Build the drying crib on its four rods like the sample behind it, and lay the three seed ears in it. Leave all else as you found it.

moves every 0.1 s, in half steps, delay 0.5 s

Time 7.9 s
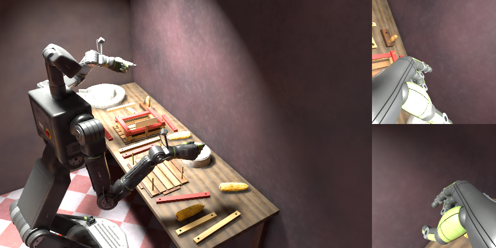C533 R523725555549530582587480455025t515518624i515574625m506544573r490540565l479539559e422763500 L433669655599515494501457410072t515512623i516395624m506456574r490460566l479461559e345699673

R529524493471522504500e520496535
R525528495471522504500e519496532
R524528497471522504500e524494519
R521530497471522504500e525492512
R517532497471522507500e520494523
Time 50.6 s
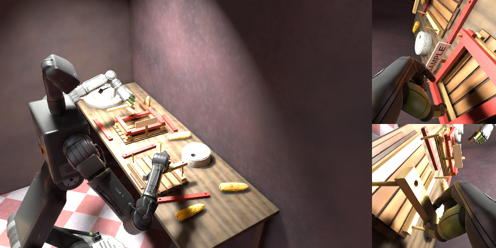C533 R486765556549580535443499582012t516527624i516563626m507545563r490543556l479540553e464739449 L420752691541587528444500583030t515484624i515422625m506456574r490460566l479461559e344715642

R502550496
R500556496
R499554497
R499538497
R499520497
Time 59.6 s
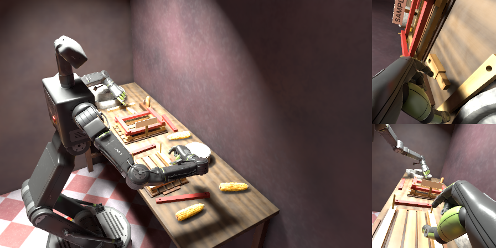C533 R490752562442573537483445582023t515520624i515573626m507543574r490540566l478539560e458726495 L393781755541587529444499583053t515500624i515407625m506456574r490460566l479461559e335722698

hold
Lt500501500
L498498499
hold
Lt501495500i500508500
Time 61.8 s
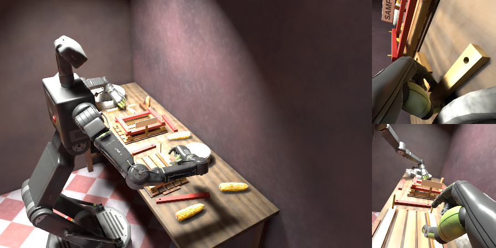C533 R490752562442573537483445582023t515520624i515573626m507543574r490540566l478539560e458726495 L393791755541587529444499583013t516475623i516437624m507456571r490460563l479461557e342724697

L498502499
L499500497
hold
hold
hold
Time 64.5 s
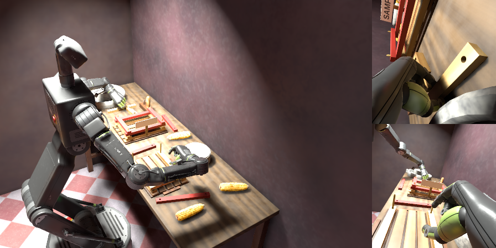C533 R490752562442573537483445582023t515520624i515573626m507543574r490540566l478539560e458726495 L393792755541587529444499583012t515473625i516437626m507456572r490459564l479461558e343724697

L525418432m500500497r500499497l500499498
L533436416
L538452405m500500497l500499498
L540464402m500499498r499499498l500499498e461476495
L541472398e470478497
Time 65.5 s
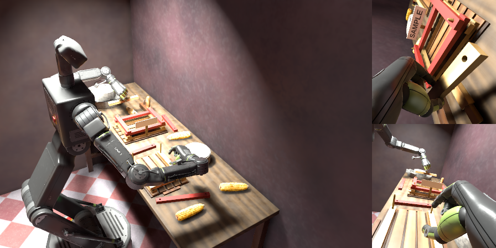C533 R490752562442573537483445582023t515520624i515573626m507543574r490540566l478539560e458726495 L403763730541587529444498583011t515473624i515437626m507456564r490459557l478459552e314715695

L541478398
L541478398
L541478400
L540476397
L539478399
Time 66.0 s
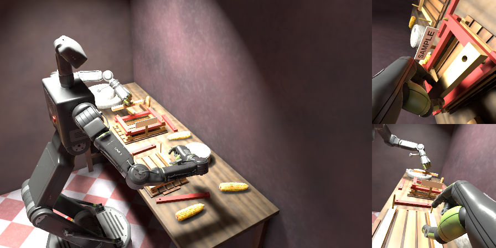C533 R490753562442573537483445582023t515520624i515573626m507543574r490540566l478539560e458726495 L415757703541587529445498583012t515473624i515437626m507455563r490457556l478458551e312713695

L541478400
L541478398
L539478399
L539478399
L539478399
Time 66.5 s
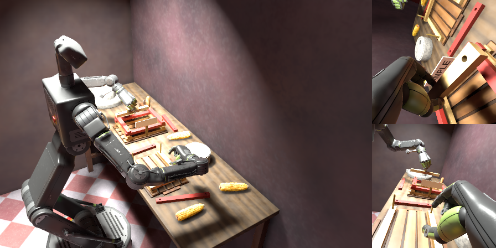C533 R490753562442573537483445582023t515520624i515573626m507543574r490540566l478539560e458726495 L427752675541587529445499583012t515473624i515437626m507454563r490457556l478458551e324723695

L539478399
L539480399e604526443
L539486399e599522436
L537500403e583518433
L534522405498502499500t500487497
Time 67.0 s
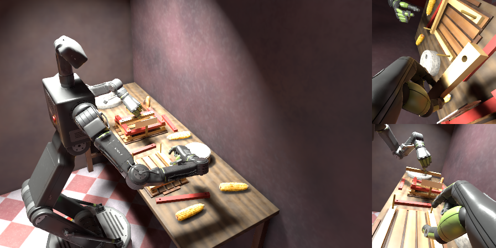C533 R490753562442573537483445582023t515520624i515573626m507543574r490540566l478539560e458726495 L438747648541587529444499583012t515473624i515437626m507454562r490457556l478458551e349735689

L529544421
L518568447
L509574471
L502564490
L497542501
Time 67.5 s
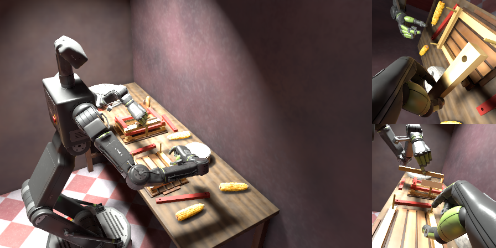C533 R490753562442573537483445582023t515520624i515573626m507543574r490540566l478539560e458726495 L450744621541587529444499583012t515473624i515437626m507454562r490457556l478458551e376741674

L495520502
hold
hold
hold
hold
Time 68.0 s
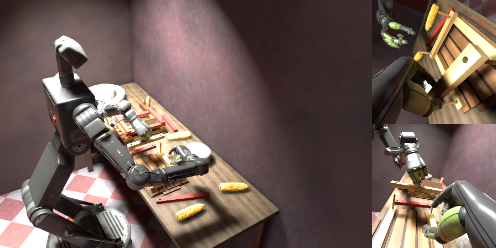C533 R490753562442573537483445582023t515520624i515573626m507543574r490540566l478539560e458726495 L455760607541587528445499584012t515473625i515437626m507454562r490457556l478458551e377748664

hold
L496498503
hold
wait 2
Ll501501501
hold
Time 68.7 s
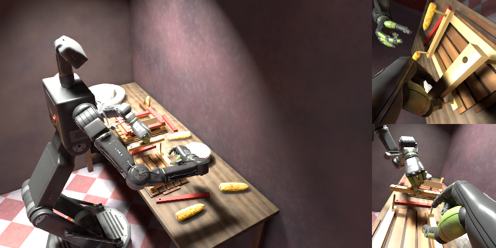C533 R490753562442573537483445582023t515520624i515573626m507543574r490540566l478539560e458726495 L455763607541587528445499584012t515473625i515437626m507454562r490457556l478458551e375749664

hold
Ll501501501
hold
Ll501501501
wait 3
L503500499500494504500
L506502496499490506500
L506500496500494504500
L501502498
L497506501
L495510502
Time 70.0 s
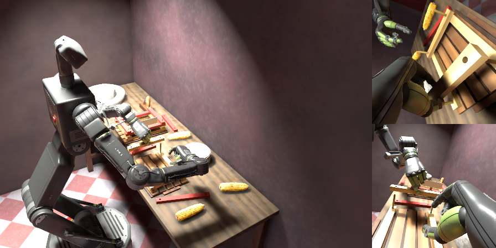C533 R490753562442573537483445582023t515520624i515573626m507543574r490540566l478539560e458726495 L455763608541587528445499583012t515473625i515437626m507454562r490457556l479460552e375748664

L496514500
L498518499
L497520501
L497522501
L497536501
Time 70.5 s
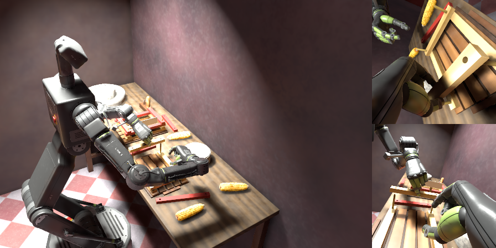C533 R490753562442573537483445582023t515520624i515573626m507543574r490540566l478539560e458726495 L456765607537588529442497581012t515473625i515437626m507454562r490457556l479460552e377749662

L497550501
L497556501
L498552499
L499540502
L497522501
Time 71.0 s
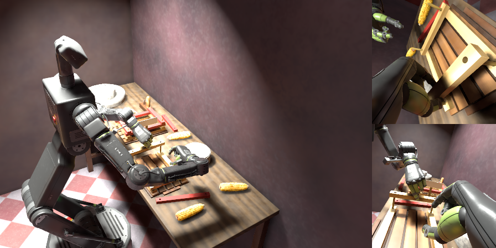C533 R490753562442573537483445582023t515520624i515573626m507543574r490540566l478539560e458726495 L456771607537588529442498581012t515473625i515437626m507454562r490457556l479460552e374750661

hold
hold
L499498502
hold
R498498499499500497500t500496500i500504500 Lt500490498i501509497l500501501
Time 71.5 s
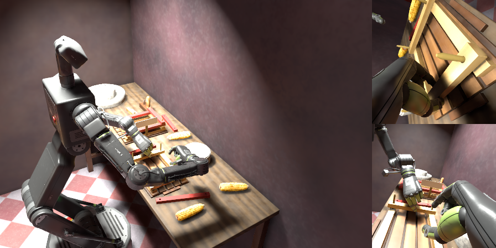C533 R490753562442573537483445582023t515520624i515573626m507543574r490540566l478539560e458726495 L456784607537588529442497581012t515473625i515437625m507454562r490457556l479460552e369753660

R502506492496502489500 Lt500497499i500503499l500500501
R505514485494506480500t500496500i500504500 Lt500501500i500499500l500499500
R507520477494508471500 Lt500503500i500497500l500499500
R508522473494510466500 L498494499t500505500i500495500
R508524473492510465500 L497474501497498501500t500513500i500485500m500502504r500502504l501501502
R510524474492510465500 L496452503495494502500t500510500i500488500m500501506r500501503l501502503
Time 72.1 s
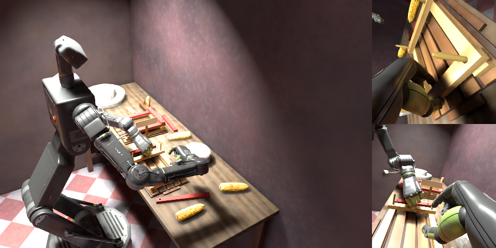C533 R490753561443574536482446582025t515519625i515575626m507543574r490540566l478539560e458726495 L456785607537588529442498581012t515473625i515437625m507454562r490457556l479461553e369753660

R510524474493510463500 L495450511488486503500t500506500r500502507l500501505
R509524476493510463500 L492456521482478505500m499500506r500501504l500500504
R507526475490508464500 L486460535479474508500m499500506
R507526475492508465500 L481460549478474505500t501499500r500500502l501500502
R510526474492510465500e472472467 L476460566476474504500m500500503r500500502
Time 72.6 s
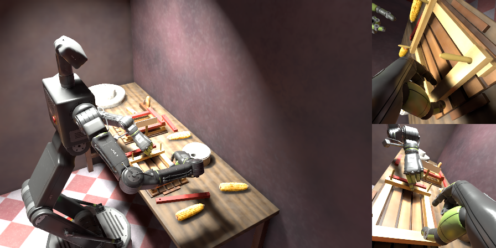C533 R494760555469589535476457587029t515516624i515578626m507543574r490540566l478539560e453722486 L456782607536589529441498581026t515482625i515426626m507456564r490458557l479460554e369753660

R509526476492510465500 L472458578477474502500
R509528476492510465500 L469460585479474501500r500500502l500500501
R507530475493510463500 L466464586479476501500
R508528473493510463500 L468468582478476499500
R510528474492510465500 L470472577478474499500r500501501
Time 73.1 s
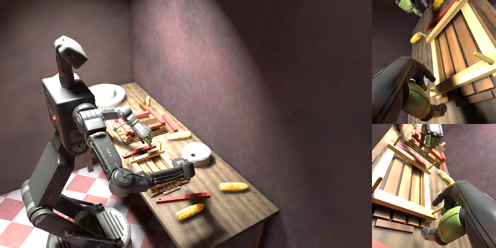C533 R498768547503596529472473592029t515516624i515578626m507543574r490540566l478539560e446715475 L453770616527594519425509566031t515485625i515422625m506456573r490459563l479461559e366753663

R508528477491510467500 L473474571481476498500
R508526479492508470500 L476476564482478496500
R506520483494506475500 L481482551486484498500
R506514487495506482500 L485488537490488498500
R503508495498504490500 L491494520
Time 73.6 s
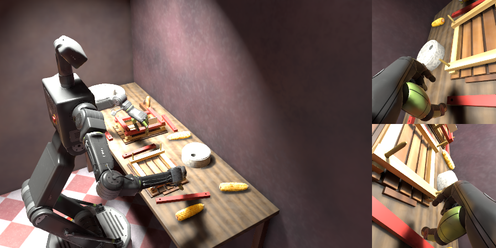C533 R503776540537591520474489596029t515516624i515578626m507543574r490540566l478539560e436713469 L445761637524597505412520543030t515484625i515422625m506456574r490459565l479461560e352749673

L497498505498498499500
R497498501 L499498502
hold
R497502501
R498522504
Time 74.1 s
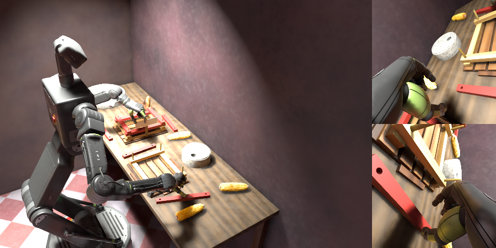C533 R506782535557581512480499598029t515516624i515578626m507543574r490540566l478539560e428717467 L440756651526596496407527525030t515484625i515422625m506456574r490460566l479461560e339746678

R498542504499498502500e505524513
R499548502e504528515
R499542502500500500500
R497524501
hold
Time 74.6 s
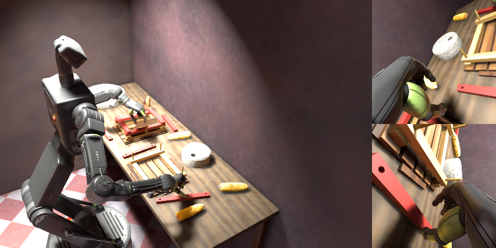C533 R506783535558581512480500598029t515516624i515578626m507543574r490540566l478539560e427718467 L440756651526596495407527525030t515484625i515422625m506456574r490460566l479461560e339746679

hold
hold
hold
R499496502
hold
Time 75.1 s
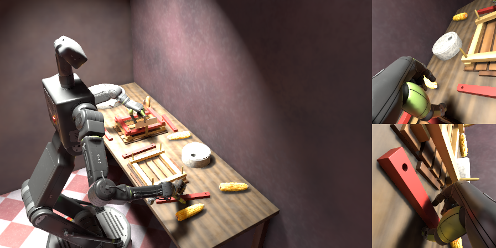C533 R506794535557581513479499598029t515516624i515578626m507543574r490540566l478539560e427725471 L440756651526596495407527525030t515484625i515422625m506456574r490460566l479461560e339746679

R499496502
hold
hold
hold
R497494501
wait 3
Rt500506500i500495500
hold
Rt500506500i500495500
